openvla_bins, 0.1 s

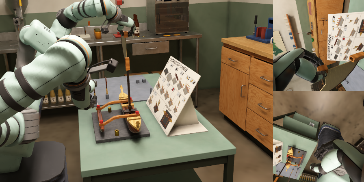R -111 1 773, 16 -18 97, -22 95 21, 20, tips 13 23 105, 20 56 106, 5 56 105. L -45 -246 1293, -9 39 92, -99 10 -14, 12, tips 14 -26 104, 21 -51 105, 6 -51 105. Base. Camera 626, -5 -95 -32

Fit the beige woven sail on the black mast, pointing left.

128 128 128 128 128 128 63 128 128 128 128 128 128 128 128 128 128 133 130 128 128 128 0 128 128 128 128 128 128 128 128 128 128 128 128
